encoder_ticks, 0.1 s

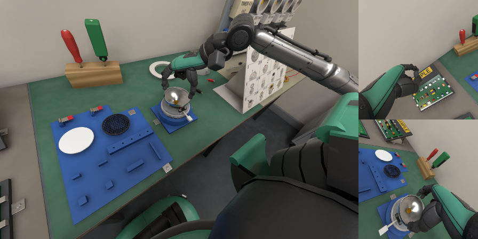R joints 116 100 -92 136 91 -61 7, 420 -278 906, 0 0 -100, 86 51 0, 76, tips 15 1 124, 24 93 125, 6 92 125, -10 40 66, -21 39 59. L joints 124 62 -72 103 83 -94 40, 540 265 1102, 0 0 -100, -100 0 0, 0, tips 33 -78 95, 28 -109 121, 5 -40 64, -10 -38 59, -22 -37 55. Torso joints 151. Base. Head -37 41. Camera 172 -51 1182, 42 -45 -79, -58 -80 15
3365,3190,1003,3600,3086,1355,2126,76,15,1,124,24,93,125,6,92,125,-10,40,66,-21,39,59,3458,2757,1223,3223,2991,983,2499,0,33,-78,95,28,-109,121,5,-40,64,-10,-38,59,-22,-37,55,151,0,0,2048,1628,2515

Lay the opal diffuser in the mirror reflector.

3370,3184,1009,3599,3094,1348,2125,78,15,-1,124,24,95,125,6,95,125,-10,40,66,-21,39,59,3458,2757,1223,3223,2991,983,2499,0,33,-78,95,28,-110,121,5,-40,64,-10,-37,58,-21,-37,55,151,0,0,2048,1629,2515
